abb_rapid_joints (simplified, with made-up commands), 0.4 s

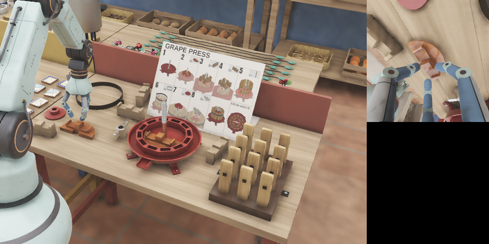R joints -17 38 99 2 48 74, 430 151 73, -21 0 -98, 51 -85 -11, 37, tips 0 -26 147, 23 13 147, -23 13 147. Torso joints 291. Base. Camera -554 -740 946, 74 35 -58, 43 -90 2
MoveAbsJ [-16.8,38.5,98.8,1.9,47.9,74.1], v10, fine, tool0;
g_MoveTo 37.4;
Set_thumb [0.0,-26.5,146.6];
Set_index [23.3,13.3,146.8];
Set_middle [-23.2,13.4,146.7];
Set_torso [291.2];
Set_base [0.0,0.0,0.0];

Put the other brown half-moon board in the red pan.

MoveAbsJ [-16.8,38.9,98.9,1.9,47.3,73.9], v10, fine, tool0;
g_MoveTo 37.6;
Set_thumb [0.0,-26.2,146.2];
Set_index [22.9,13.1,146.1];
Set_middle [-23.1,13.4,146.8];
Set_base [-0.1,-0.2,0.0];
